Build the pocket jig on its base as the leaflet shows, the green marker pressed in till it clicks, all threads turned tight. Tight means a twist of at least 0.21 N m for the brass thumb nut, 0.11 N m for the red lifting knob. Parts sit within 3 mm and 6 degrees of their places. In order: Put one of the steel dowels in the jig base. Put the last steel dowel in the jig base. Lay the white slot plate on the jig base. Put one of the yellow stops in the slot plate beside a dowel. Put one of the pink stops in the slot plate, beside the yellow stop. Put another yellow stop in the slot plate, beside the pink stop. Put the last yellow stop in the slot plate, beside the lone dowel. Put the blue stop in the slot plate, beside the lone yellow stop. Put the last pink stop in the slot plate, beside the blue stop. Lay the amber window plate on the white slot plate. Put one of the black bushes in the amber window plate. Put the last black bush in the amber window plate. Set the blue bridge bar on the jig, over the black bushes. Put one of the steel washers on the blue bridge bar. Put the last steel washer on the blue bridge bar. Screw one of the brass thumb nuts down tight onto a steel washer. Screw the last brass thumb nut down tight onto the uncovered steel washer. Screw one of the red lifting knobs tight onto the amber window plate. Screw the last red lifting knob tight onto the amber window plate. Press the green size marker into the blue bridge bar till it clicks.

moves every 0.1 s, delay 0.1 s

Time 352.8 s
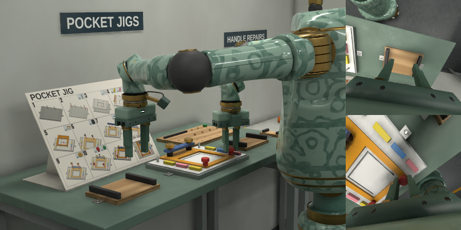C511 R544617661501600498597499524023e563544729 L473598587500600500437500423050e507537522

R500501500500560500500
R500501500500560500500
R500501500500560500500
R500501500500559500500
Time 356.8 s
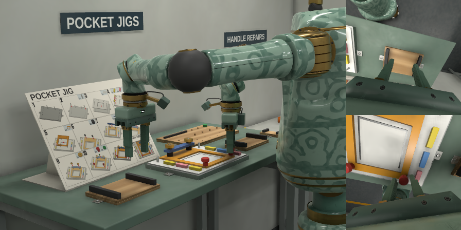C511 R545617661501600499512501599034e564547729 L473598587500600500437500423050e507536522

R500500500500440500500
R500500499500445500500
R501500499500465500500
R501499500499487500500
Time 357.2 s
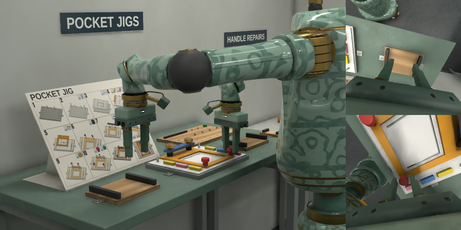C511 R544617661501600499435501576034e564549729 L473598587501600500437500423050e507536522

hold
R500500500
R500500500500501500466
hold
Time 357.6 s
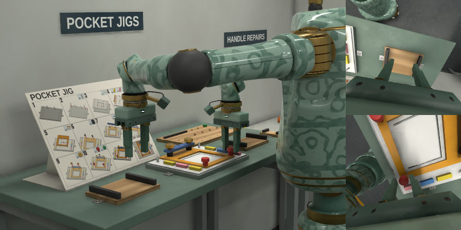C511 R545617661501600498431502573033e565549729 L473598587501600500437500423050e507536522

R501499499500500500500
hold
R501499499500504500500
R501499499500525500500
R501499499500547500500
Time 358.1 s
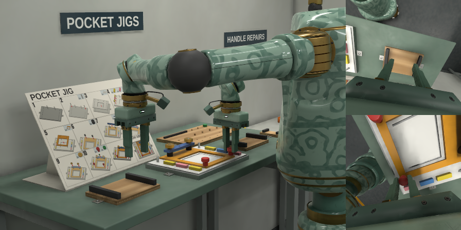C511 R544617661501600499433502575023e565549729 L473598587501600500437500423050e507536522

R501499499500558500500
R501499499500560500500e498498499
R501499499500560500500
R501499499500561500500
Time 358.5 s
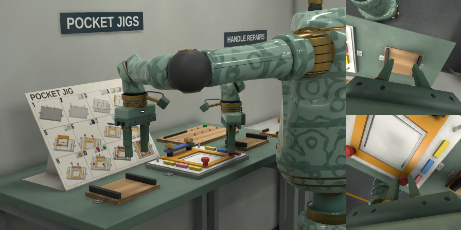C511 R544617661501600499505501600023e564547729 L473599587501600500437500423050e507537522

R501499499500561500500
R501499499500561500500
R501499499500561500500
R501499499500560500500
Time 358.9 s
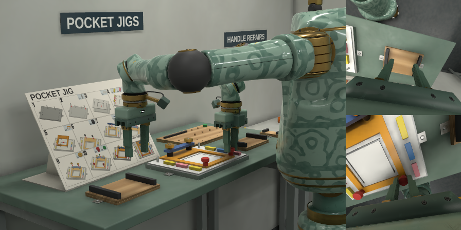C511 R544617661501600499581500558023e563545729 L473598587501600500437500423050e507537522

R501499499500560500500
R500499499500561500500
R500499499500561500500
R500499499500561500500
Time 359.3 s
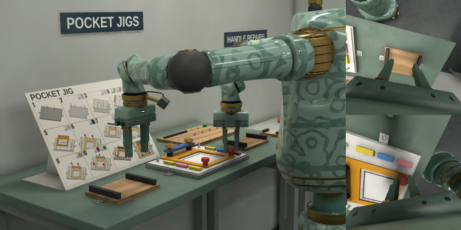C511 R545617661501600499596499473023e562542728 L473598587501600500437500423050e507537522

R500499499500561500500
R500499499500560500500
R500499499500561501500e499498500
R500499499500561501500
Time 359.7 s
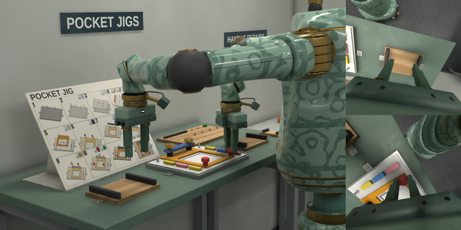C511 R545617661502600499539499408023e561540727 L473598587501600500437500423050e507537522

R500499499500560500500
R499499499500560500500
R499499500500560501500
R500499500500556501500
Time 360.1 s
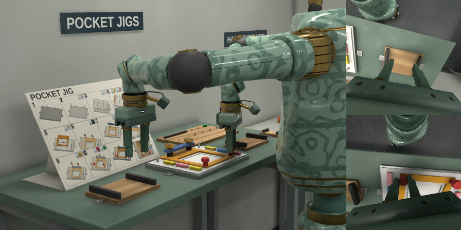C511 R545617661502600499452500412023e560538727 L473598587500600500437500423050e507537522

R500499500500535500500
R500499500500513500500
hold
hold
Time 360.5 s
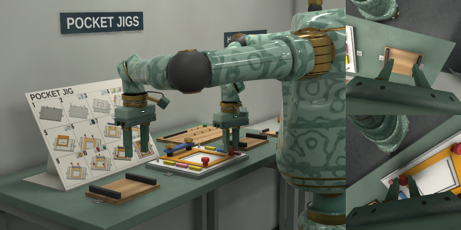C511 R545617661502600499414501449023e560537727 L473598587501600500437500423050e507537522

R500499500500500501511
hold
hold
R500500500
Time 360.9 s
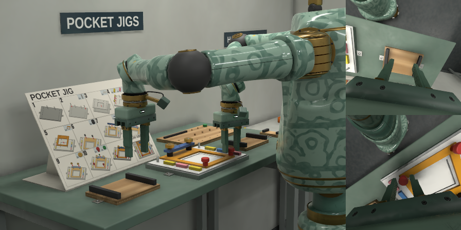C511 R545617661501600499414500450034e560537727 L473598587501600500437500423050e507537522

R500500500500496500500
R501500500500475500500
R501500500500453500500
R501500500500442500500
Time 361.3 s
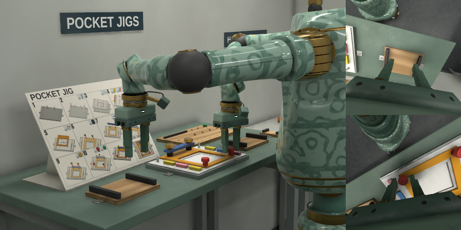C511 R544617661501600499422500437034e560537727 L473598587501600500437500423050e507537522

R500500500500440500500e503507501
R500500500500440500500
R500500500500440500500
R501500500500440500500
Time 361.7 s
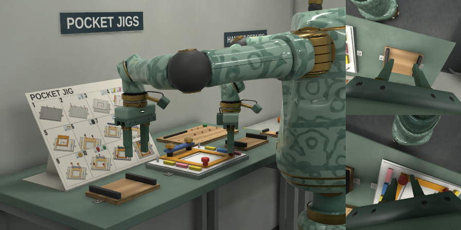C511 R544617661501600498499498400034e561539728 L473598587500600500437500423050e507536522

R501499500500440500500
R501499500500440500500e502507501
R501500499500440500500
R500500500500440500500
